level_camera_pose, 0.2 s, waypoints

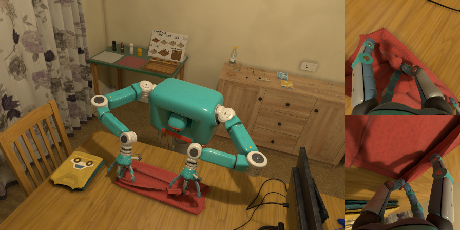R -206 1013 876, -17 90 -41, -34 -44 -83, 0, tips 0 -3 124, 75 0 122, 0 10 125, -76 0 122. L 132 981 772, -16 89 -42, -33 -45 -83, 0, tips 0 4 124, 75 0 122, 0 -10 124, -76 0 122. Base. Camera 1056, 4 56 83, 100 -7 0
R449753469483590459466456417000t500500500i500500500m500500500r500500500 L533745443484589458467455417000t500500500i500500500m500500500r500500500 B500500500

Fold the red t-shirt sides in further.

R449754470482588455467452419000t500527478i501500500m500461465 L534748446483588455467452419000t500472477i501500500m500537467
